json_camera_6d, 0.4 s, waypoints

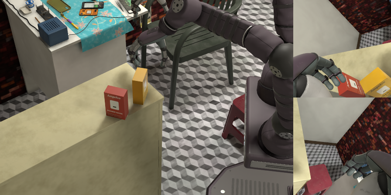R 24 -323 1905, 1 71 70, -99 -10 12, 114, tips 15 -24 137, 21 109 141, 4 109 141, -13 110 136, -28 111 118. L 15 -124 1694, -2 82 58, 98 14 -16, 70, tips 15 -1 140, 21 -85 141, 4 -87 141, -12 -85 136, -27 -88 121. Camera 1319, -1 -71 -70
{"right": {"position": [0.024, -0.323, 1.905], "rotation": [-0.154, 0.694, -0.704, -0.988, -0.099, 0.119], "gripper": 0.114, "thumb": [0.015, -0.024, 0.137], "index": [0.021, 0.109, 0.141], "middle": [0.004, 0.109, 0.141], "ring": [-0.013, 0.110, 0.136], "little": [-0.028, 0.111, 0.118]}, "left": {"position": [0.015, -0.124, 1.694], "rotation": [0.207, -0.561, 0.802, 0.978, 0.135, -0.158], "gripper": 0.070, "thumb": [0.015, -0.001, 0.140], "index": [0.021, -0.085, 0.141], "middle": [0.004, -0.087, 0.141], "ring": [-0.012, -0.085, 0.136], "little": [-0.027, -0.088, 0.121]}}

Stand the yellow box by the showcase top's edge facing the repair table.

{"right": {"position": [0.025, -0.323, 1.905], "rotation": [-0.154, 0.693, -0.704, -0.988, -0.099, 0.118], "gripper": 0.114, "thumb": [0.015, -0.024, 0.137], "index": [0.021, 0.109, 0.141], "middle": [0.004, 0.109, 0.141], "ring": [-0.013, 0.110, 0.136], "little": [-0.028, 0.111, 0.118]}, "left": {"position": [-0.022, -0.116, 1.780], "rotation": [0.234, -0.477, 0.847, 0.971, 0.161, -0.178], "gripper": 0.069, "thumb": [0.015, 0.000, 0.139], "index": [0.021, -0.085, 0.140], "middle": [0.004, -0.085, 0.140], "ring": [-0.013, -0.085, 0.136], "little": [-0.027, -0.088, 0.121]}}
